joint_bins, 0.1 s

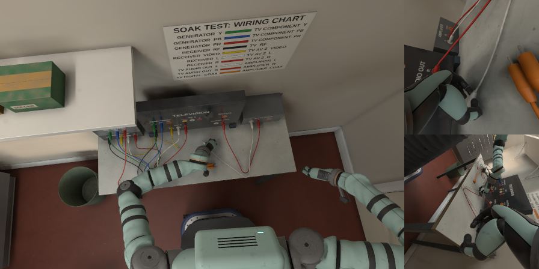R joints 81 126 -107 130 152 -26 -105, 343 -401 123, 39 -12 -91, 28 96 0, 8, tips 15 25 90, 15 55 92, 5 37 62. L joints 61 32 -68 99 41 -71 43, 522 8 0, 34 23 -91, -57 82 -1, 3, tips 14 -28 90, 15 -50 91, 5 -37 62. Torso joints 200. Base. Camera 226 63 1218, 28 -3 -96, -11 -99 0

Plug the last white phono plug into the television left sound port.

128 128 128 128 128 128 128 25 128 128 128 128 128 128 128 128 128 128 128 128 128 128 128 128 8 128 128 128 128 128 127 128 128 127 128 128 128 128
